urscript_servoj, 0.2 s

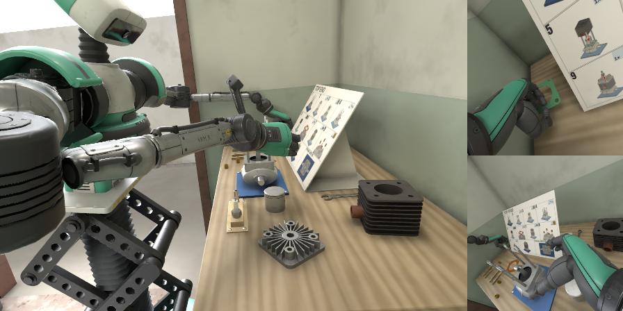R joints 83 66 -89 127 69 -17 83, 442 -11 169, -14 87 -47, 99 16 0, 96, tips 15 -12 123, 21 106 124, 4 106 125, -13 107 122, -28 104 102. L joints 45 75 -42 80 77 -46 10, 563 515 40, 6 -7 -100, -99 -14 -5, 1, tips 18 -34 106, 18 -56 109, 6 -45 63, -10 -43 56, -21 -41 51. Torso joints 249. Base. Camera 387 -666 347, -5 95 -30, 100 2 -9
servoj([1.4572, 1.1558, -1.5487, 2.2218, 1.2080, -0.2943, 1.4399]) # right
rq_move(0) # right
set_thumb([0.015, -0.012, 0.123]) # right
set_index([0.021, 0.106, 0.124]) # right
set_middle([0.004, 0.106, 0.125]) # right
set_ring([-0.013, 0.107, 0.122]) # right
set_little([-0.028, 0.104, 0.102]) # right
servoj([0.7917, 1.3150, -0.7276, 1.3949, 1.3432, -0.8025, 0.1814]) # left
rq_move(252) # left
set_thumb([0.018, -0.034, 0.106]) # left
set_index([0.018, -0.056, 0.109]) # left
set_middle([0.006, -0.045, 0.063]) # left
set_ring([-0.010, -0.043, 0.056]) # left
set_little([-0.021, -0.041, 0.051]) # left
set_torso([0.249])
set_base([0.000, 0.000, 0.0000])

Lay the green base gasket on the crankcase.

servoj([1.4578, 1.1549, -1.5499, 2.2198, 1.2106, -0.2938, 1.4376]) # right
servoj([0.7753, 1.4002, -0.7038, 1.4838, 1.4093, -0.8243, 0.1702]) # left
rq_move(255) # left
set_thumb([0.019, -0.041, 0.103]) # left
set_index([0.020, -0.049, 0.105]) # left
set_middle([0.006, -0.045, 0.062]) # left
set_ring([-0.010, -0.043, 0.057]) # left
set_little([-0.022, -0.041, 0.052]) # left
